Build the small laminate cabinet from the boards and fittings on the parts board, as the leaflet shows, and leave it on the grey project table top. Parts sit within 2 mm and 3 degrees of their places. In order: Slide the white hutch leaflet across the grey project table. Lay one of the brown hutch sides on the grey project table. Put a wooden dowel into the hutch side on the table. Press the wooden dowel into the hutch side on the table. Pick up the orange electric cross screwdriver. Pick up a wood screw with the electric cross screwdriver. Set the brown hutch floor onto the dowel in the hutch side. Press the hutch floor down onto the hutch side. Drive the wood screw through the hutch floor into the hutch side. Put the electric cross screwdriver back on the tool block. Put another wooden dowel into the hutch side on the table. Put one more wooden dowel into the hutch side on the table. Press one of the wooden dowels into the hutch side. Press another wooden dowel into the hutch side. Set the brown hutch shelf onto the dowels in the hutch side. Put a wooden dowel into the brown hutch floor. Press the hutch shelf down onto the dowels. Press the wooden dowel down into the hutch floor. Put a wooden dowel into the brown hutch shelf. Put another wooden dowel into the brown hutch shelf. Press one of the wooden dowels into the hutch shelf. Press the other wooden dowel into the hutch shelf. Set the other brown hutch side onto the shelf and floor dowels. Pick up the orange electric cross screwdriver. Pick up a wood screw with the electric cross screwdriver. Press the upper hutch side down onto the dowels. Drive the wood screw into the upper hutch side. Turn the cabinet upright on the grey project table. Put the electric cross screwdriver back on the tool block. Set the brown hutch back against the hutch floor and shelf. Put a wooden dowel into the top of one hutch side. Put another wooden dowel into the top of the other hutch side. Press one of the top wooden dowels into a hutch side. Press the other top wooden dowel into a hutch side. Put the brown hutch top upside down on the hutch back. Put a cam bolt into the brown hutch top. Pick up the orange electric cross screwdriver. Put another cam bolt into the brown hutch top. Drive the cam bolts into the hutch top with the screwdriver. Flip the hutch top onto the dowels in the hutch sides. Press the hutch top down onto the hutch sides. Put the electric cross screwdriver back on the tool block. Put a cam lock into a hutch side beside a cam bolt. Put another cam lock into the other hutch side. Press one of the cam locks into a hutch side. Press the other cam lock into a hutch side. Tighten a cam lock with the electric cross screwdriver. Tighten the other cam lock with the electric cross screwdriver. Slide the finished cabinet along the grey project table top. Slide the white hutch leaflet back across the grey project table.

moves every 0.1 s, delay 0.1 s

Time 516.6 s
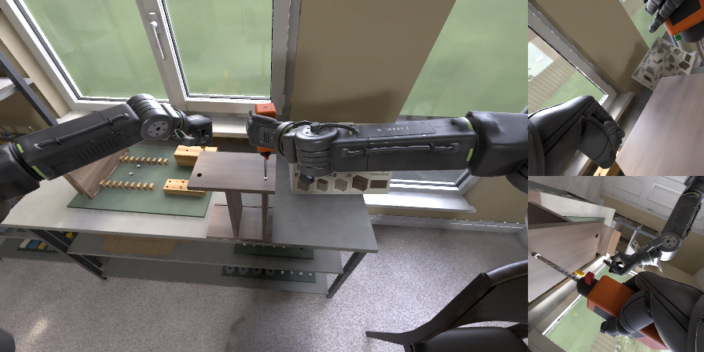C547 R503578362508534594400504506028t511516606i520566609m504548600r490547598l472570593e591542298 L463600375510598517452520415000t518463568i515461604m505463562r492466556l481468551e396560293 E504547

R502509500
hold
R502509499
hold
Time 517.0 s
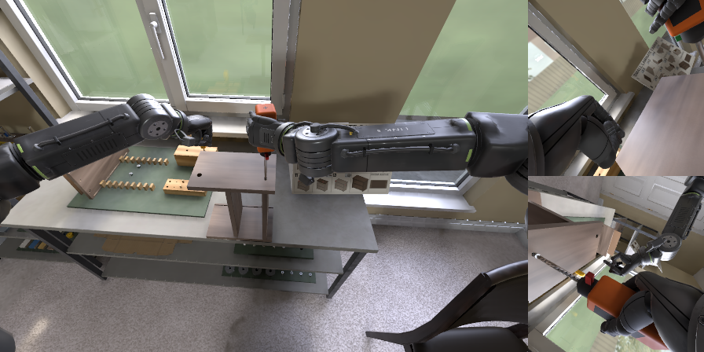C547 R503579362508534594400504506029t511516606i520566609m504548600r490547598l472570593e591542298 L463600375510598517452520415000t518463568i515461604m505463562r492466556l481468551e396560293 E504547

R502509500
R502510500
hold
hold
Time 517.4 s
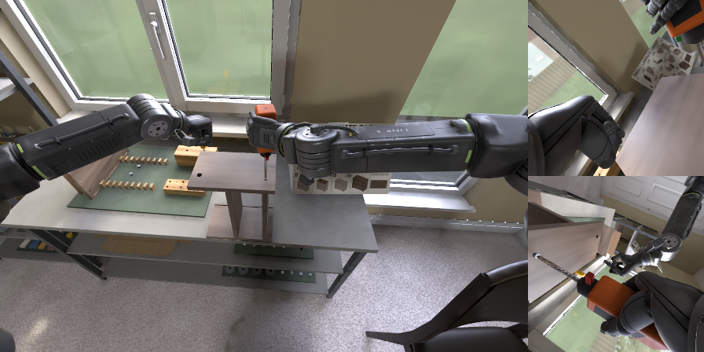C547 R503579362507534594400504506029t511516606i520566609m504548600r490547598l472570593e591543298 L463600375510598517452520415000t518463568i515461604m505463562r492466556l481468551e396560293 E504547

R502510500
hold
R502510500
R502510500
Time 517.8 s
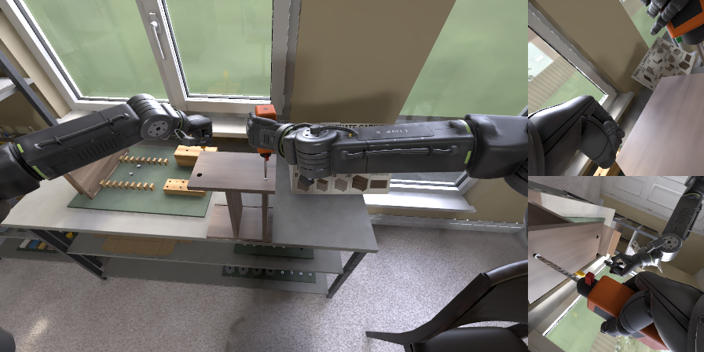C547 R503579362507534594400504506029t511516606i520566609m504548600r490547598l472570593e591543298 L463600375510598517452520415000t518463568i515461604m505463562r492466556l481468551e396560293 E504547

R502510500
R502510500
R502510500
R502511500
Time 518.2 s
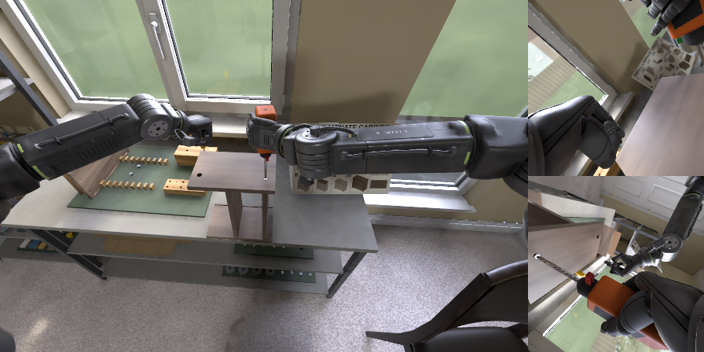C547 R503580362507534594400504506029t511516606i520566609m504548600r490547598l472570593e591543298 L463600375510598517452520415000t518463568i515461604m505463562r492466556l481468551e396560294 E504547

hold
R502511500
hold
hold
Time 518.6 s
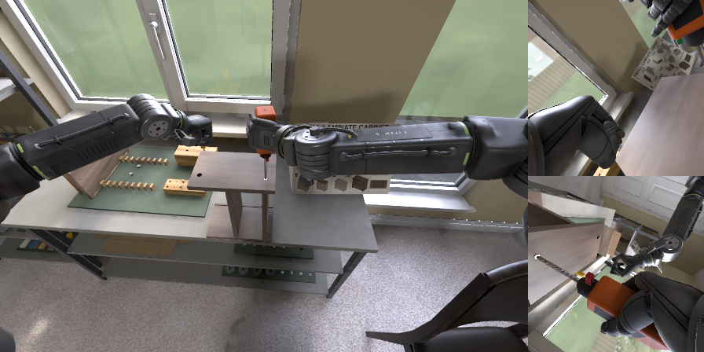C547 R503580362507534594400504506029t511516606i520566609m504548600r490547598l472571593e591544298 L463600375510598517452520415000t518463568i515461604m505463562r492466556l481468551e396560294 E504547

R502511500
hold
hold
hold
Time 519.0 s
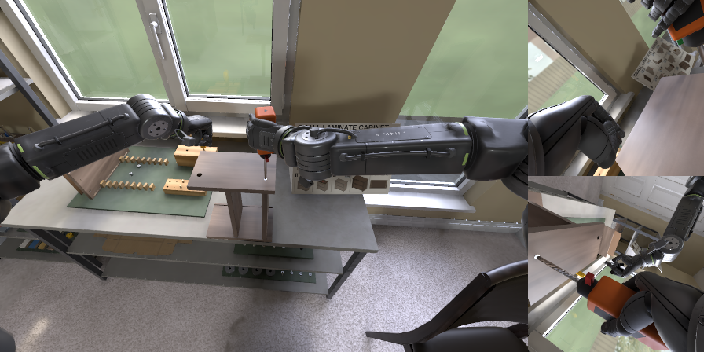C547 R503580362507534594400504506029t511516606i520566609m504548600r490547598l472571593e591544298 L463600375510598517452520415000t518463568i515461604m505463562r492466556l481468551e396560294 E504547

hold
hold
hold
hold
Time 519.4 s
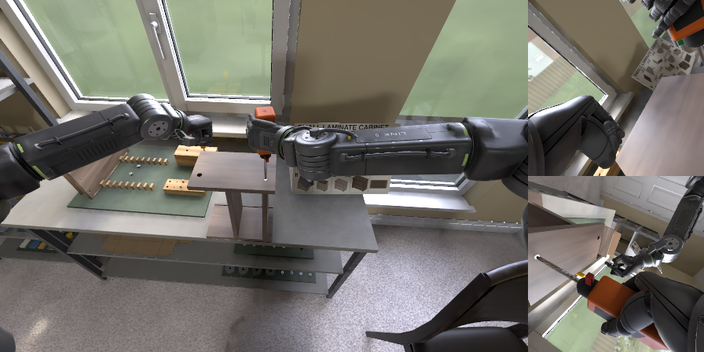C547 R502580362506534594400504505029t510516606i520566609m504548600r490547598l472571593e591544298 L463600375510598517452520415000t518463568i515461604m505463562r492466556l481468551e396560294 E504547

R503507501
R503503501
R503500500
R502497500
R501494499
R501491498
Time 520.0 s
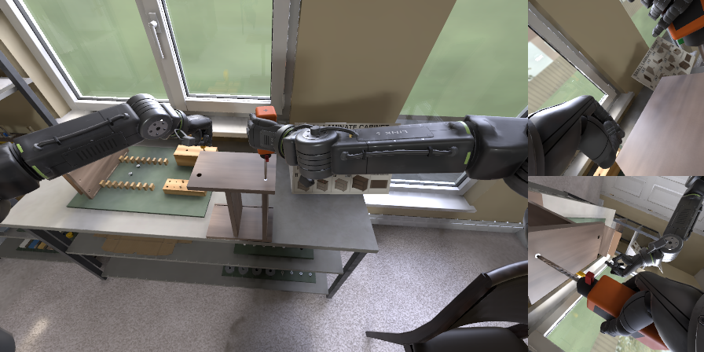C547 R503580362507535593400505506029t512516606i520566609m504548600r490547598l472570593e592543297 L463600375510598517452520415000t518463568i515461604m505463562r492466556l481468551e396560293 E504547

R501484497e498486499
R501479497e498482498
R501476498e499480497
R501479498
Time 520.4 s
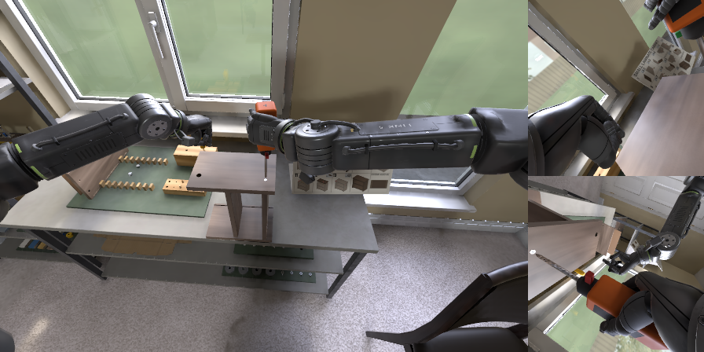C547 R503576361508534593400505507029t513516606i521566609m504548600r490547598l472571593e591540296 L463600375510598517452520415000t518463568i515461604m505463562r492466556l481468551e396559292 E504547

R501483499
R501487499
hold
R501495498
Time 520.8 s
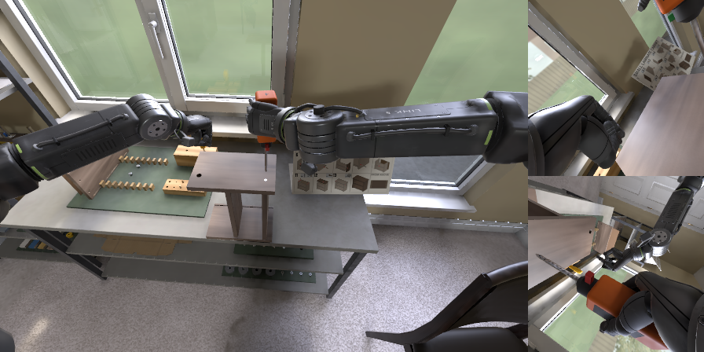C547 R503571361509535593400505507029t513516606i521566609m504548600r490547598l472571593e591535296 L463600375510598517452520415000t518463568i515461604m505463562r492466556l481468551e396560292 E504547

hold
hold
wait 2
Lt500500507i499491503m500500504
Lt498507524i498475504m499496519r500501511l501501504
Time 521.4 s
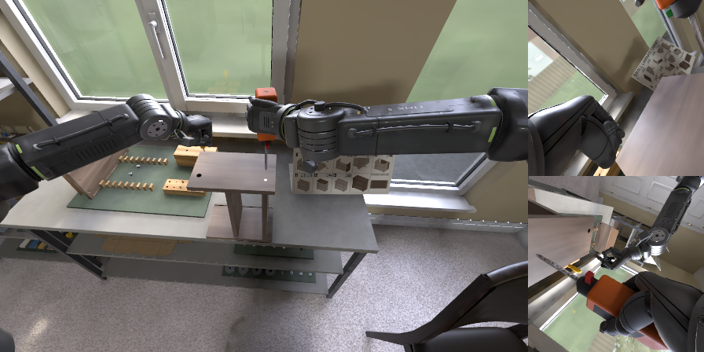C547 R503569361509534593400505507029t513516606i521566609m504548600r490547598l472571593e591535295 L463600375510598517452520415000t518463568i515461604m505463562r492466556l481468551e396560292 E504547

Lt496527535i499465503m498476537r499492532l501499522
Lt496543527i502461498m499457536r498462544l498478538
Lt497539512i502471496m501457521r498448533l494449531
Lt499523500i502483496m500474505r499456513l495452514
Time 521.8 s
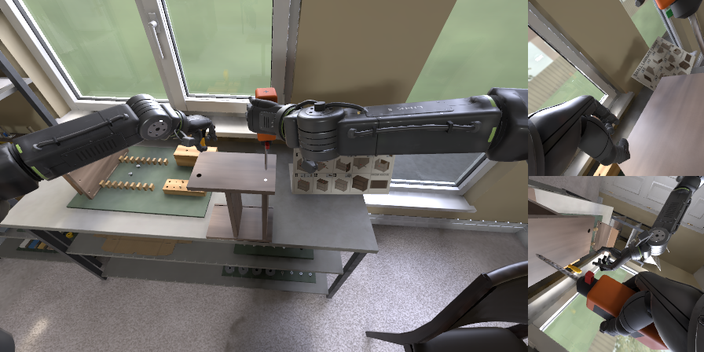C547 R503570361509534593400505507029t513516606i521566609m504548600r490547598l472571593e591535295 L463600375510598517452520415039t514487603i514427608m504442600r490457590l481466575e396560292 E504547

Lt499509498i503492498m500485500r500477500l498468496
Lt500503499i502497499m499492500r500490498l500487494
hold
L499498498502500500500t500494501i500503501m500504500r500502499l501503502
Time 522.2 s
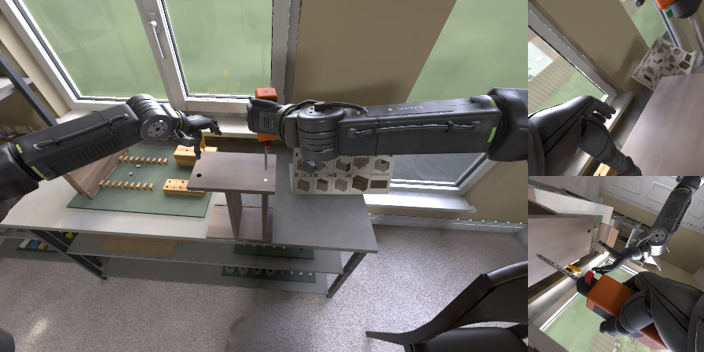C547 R503570361509534593400505507029t513516606i521566609m504548600r490547598l472571593e591535295 L463600375510598517452520415081t513510603i517411604m504412605r490412603l476415588e396560292 E504547

L493492495507498498500t500488501i500508501m500510500r500509500l500509504
L486485490513496496500t500485501i500512501m500512500r500512500l500510504
R500498498 L481480487518495494500t500488500m500512500r500512500l500508503
L479479485520494494500t500488500m500512500r500512500l500508501
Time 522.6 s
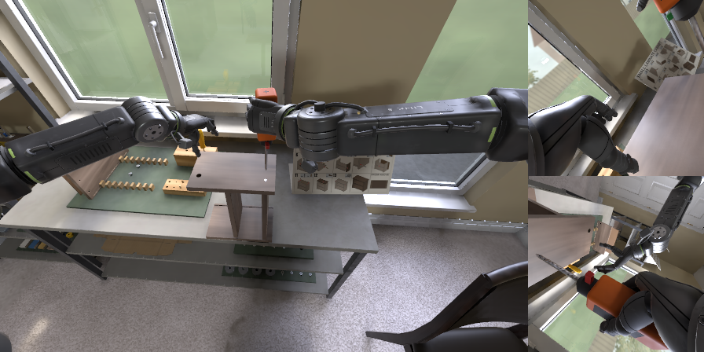C548 R503570361509535593400505507029t513516606i521566609m504548600r490547598l472571593e591535295 L460598374511597523454526415066t513499605i517421607m504420605r489419602l477422591e393560289 E504547

L479478485521494494500t500494500i500506499m500511500r500511500
L479479485521494494500t500495500i500509499m500505500r500505500l500504500
L479479486521494494500t500499500i500500499m499500500r500502500
L479479486521494494500t501484498i500503500m500504499r500502500l500502500
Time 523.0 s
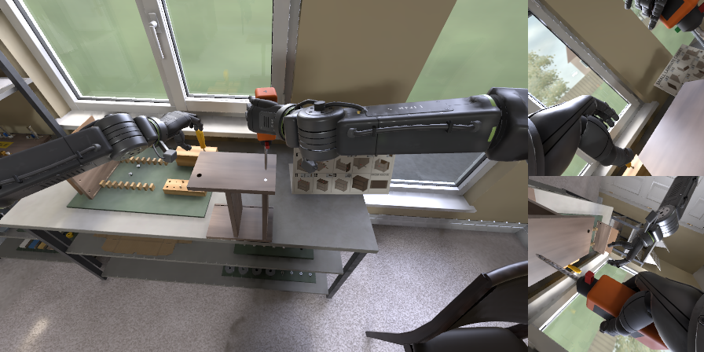C547 R503569361509534594400505507029t513516606i521566609m504548600r490547598l472571593e591535296 L454591371515588546462548421045t513489605i517430606m504433605r490432602l477431592e385562278 E504547

L479479486521494494500t500499500i500503500m500502500
L479479486521494494500t500488497i500510499m500505499
L479479486521494494500t499507500i500502500m500499500
R501499498 L479479486521494494500m500499500
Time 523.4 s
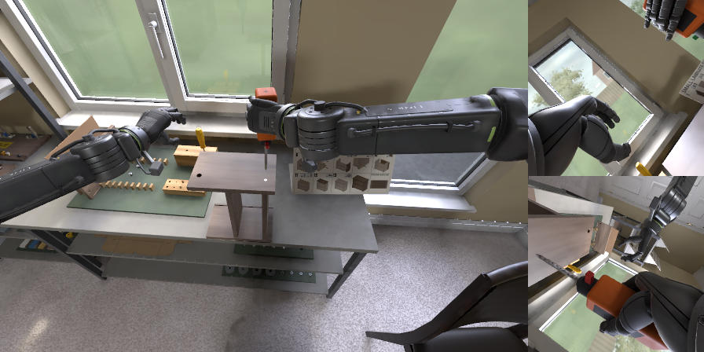C547 R503569361509534593400505507029t513516606i521566609m504548600r490547598l472571593e591535296 L446584367517573566471568432033t513481604i517435605m503435605r490434602l477433592e380564268 E504547

L479479487521494494500t500508501
L480480487521494494500
L480480487522494494500
L480479487522494494500
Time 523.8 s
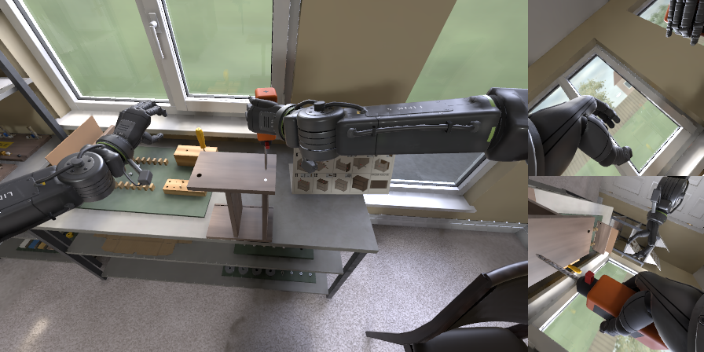C547 R503570361509534593400505507029t513516606i521566609m504548600r490547598l472571593e591535296 L439576364516554582481584449040t513487604i517434605m503435605r490434602l477433592e377564260 E504547

L480479488522494494500
L480479488522494494500
L480479488522494494500
L480480488521494494500
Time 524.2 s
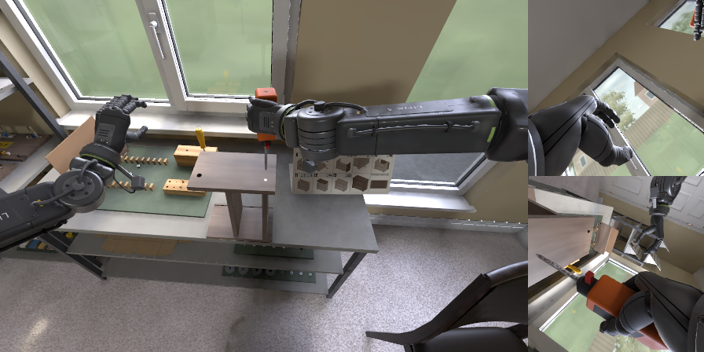C547 R503570361509534593400505507029t513516606i521566609m504548600r490547598l472571593e591535296 L432569360513532594489595469040t513487604i517434605m503434605r490434602l477433592e376563256 E504547

L482481489519495494500
L484484490517495495500
L488487492513496496500
L491491494510497497500
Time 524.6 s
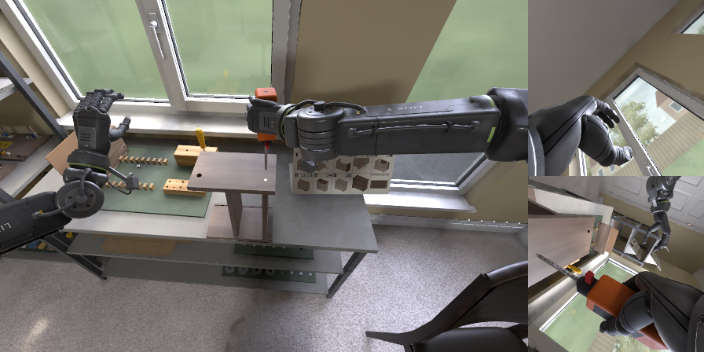C547 R503570361509534593400505507029t513516606i521566609m504548600r490547598l472571593e591535296 L425562357509510599497600491040t513487604i517434605m503434605r490434602l477433592e375563254 E504547

hold
L498497498
L500498498
hold
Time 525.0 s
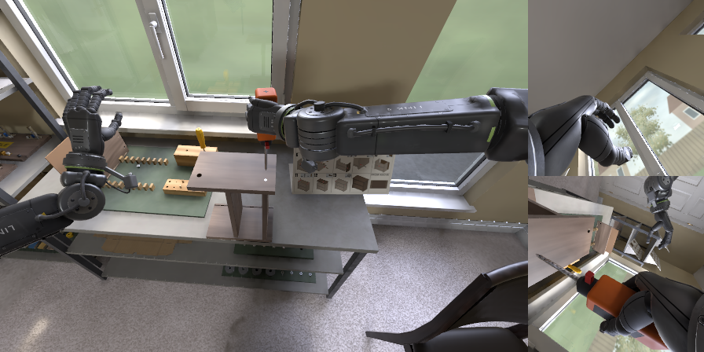C547 R503570361509534593400505507029t513516606i521566609m504548600r490547598l472571593e591535296 L423560356506501600500600499040t513487604i517434605m503434605r490434602l477433592e375564255 E504547

hold
hold
B498497500
B492489500
B484477500
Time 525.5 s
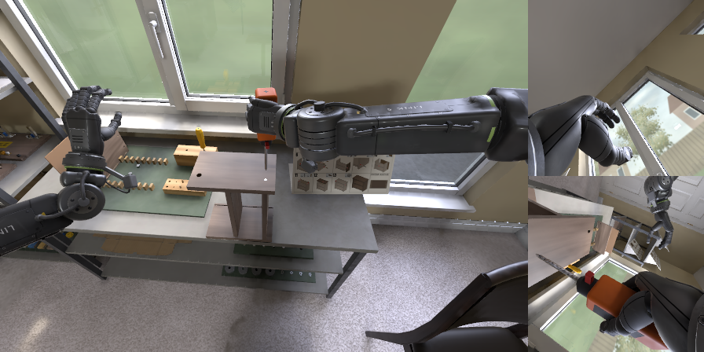C548 R503570361509535593400505507029t513516606i521566609m504548600r490547598l472571593e592535295 L423560356506501600500600499040t513487604i517434605m503434605r490434602l477433592e376563254 E504547

L505496495501500500500 B476466499
B469457499
B465451499
B464450499
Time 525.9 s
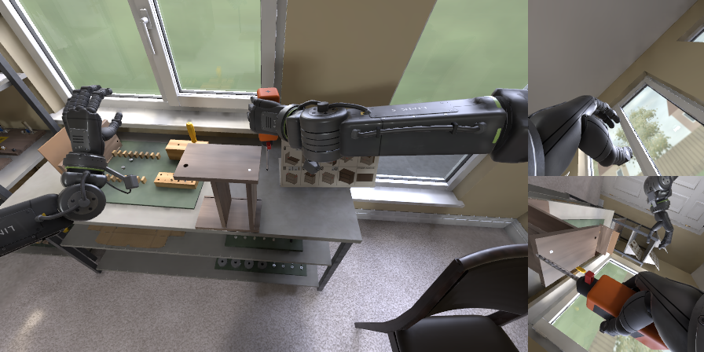C548 R504569361509534593400505507029t513516606i521566609m504548600r490547598l472571593e590535296 L424559355506500600500600500040t513487604i517434605m503434605r490434602l477433592e373563256 E504547

B466452499
B470458499
B476466499
B484478499
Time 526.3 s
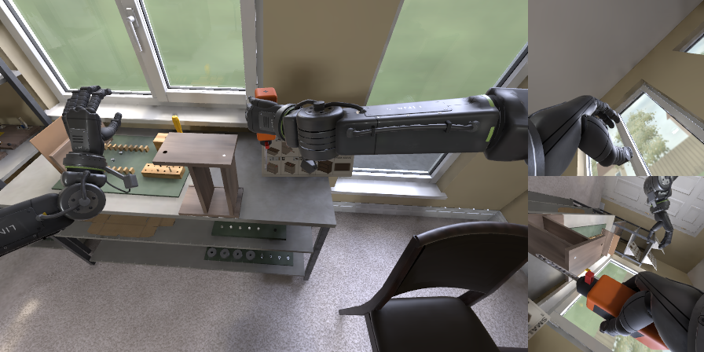C547 R503569362509534594400505507029t513516606i521566609m504548600r490547598l472571593e588535298 L422559357506500600500600500040t513487604i517434605m503434605r490434602l477433592e373564257 E504547

B493490500
hold
hold
hold
